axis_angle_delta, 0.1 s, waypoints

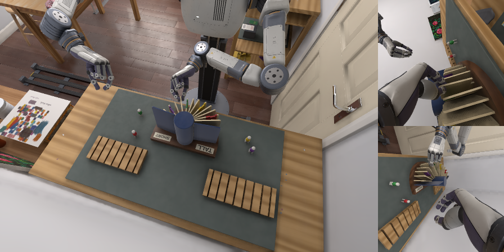R 584 -298 1150, 66 19 -73, -28 96 0, 16, tips 15 32 125, 24 62 125, 6 62 125, -10 40 66, -22 40 59. L 465 -43 1009, 86 28 -43, -34 94 -7, 0, tips 14 -39 125, 23 -53 126, 6 -55 125, -10 -43 56, -22 -42 51. Base. Camera 910 128 1678, -43 -13 -89, -27 96 -1

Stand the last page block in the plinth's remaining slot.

right position: 0.0 0.1 0.0; rotation: -0.21 0.61 0.77 0.9; gripper: 1.4; thumb: -0.1 -0.1 0.0; index: 0.0 -0.1 0.0; middle: 0.0 0.0 0.0; ring: 0.0 0.1 -0.1; little: 0.1 0.0 -0.1
left position: 1.0 0.4 0.2; rotation: -0.37 0.92 0.09 5.7; thumb: 0.4 -2.0 -0.8; index: -0.2 1.2 -0.5; middle: 0.0 0.9 -0.5; ring: 0.0 0.0 0.0; little: 0.0 0.0 0.0
base: 0.0 0.0 0.0
